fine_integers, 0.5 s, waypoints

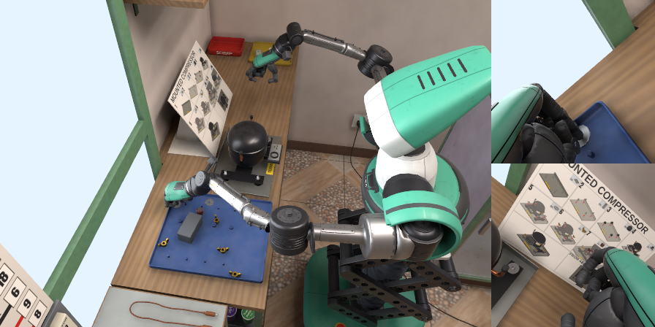R 494 -433 1038, -1 1 -100, 100 0 -1, 25, tips 16 19 107, 17 74 108, 6 44 74, -10 40 66, -22 39 59. L 735 2 818, 15 -2 -99, -98 13 -15, 0, tips 21 -44 80, 17 -49 125, 6 -43 74, -10 -40 66, -22 -39 60. Base. Camera 393 747 1848, 9 -68 -73, -99 -14 0
49354,-43253,103764,-22169,-22114,26,2486,1635,1913,10686,1653,7428,10791,625,4369,7444,-975,4036,6612,-2165,3907,5928,73451,195,81810,-20024,22796,-1681,0,2121,-4412,8018,1690,-4942,12504,591,-4349,7406,-981,-3987,6597,-2249,-3878,5992,0,0,0

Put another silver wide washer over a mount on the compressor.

49385,-43280,103735,-22163,-22110,23,2488,1630,1907,10692,1656,7432,10787,626,4370,7454,-978,4043,6597,-2149,3905,5939,71557,-2420,81667,-20027,22811,-1681,0,2197,-4472,8035,1700,-4790,12486,590,-4350,7397,-983,-3988,6588,-2217,-3888,6043,4,11,-2
